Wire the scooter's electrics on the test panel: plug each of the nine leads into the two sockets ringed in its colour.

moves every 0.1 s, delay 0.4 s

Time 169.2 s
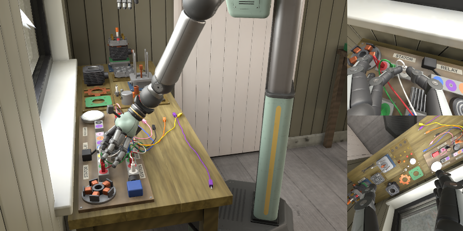C525 R455555658500600501476501403126t500425645i523574647m500574647r477574647e515467704 L444650508433566466457504590006t500511644i523423645m500487646r477423645e520532505

hold
hold
L502505501
L502507501
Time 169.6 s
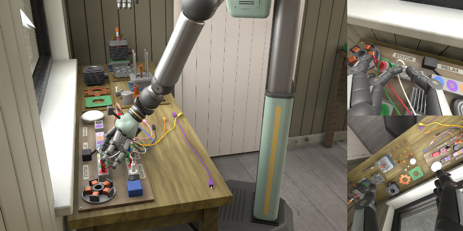C525 R455555658501600501476501403126t500425645i523574647m500574647r477574647e515467704 L443651508433566466457504590005t500510643i523423645m500487646r477423645e519533506

hold
hold
hold
L501502501
L501499501500500500500
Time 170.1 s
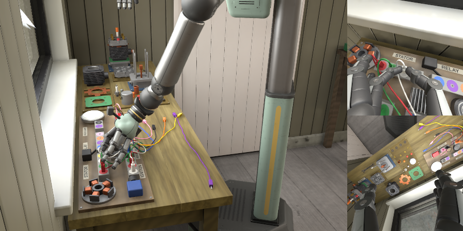C525 R455555658500600501476501403126t500425645i523574647m500574647r477574647e514467703 L443651508433566466457504590005t500509643i523423645m500487646r477423645e519533506

L501495501
L501492501
Lt500480489m500534480
L502494501t500479488m500535478
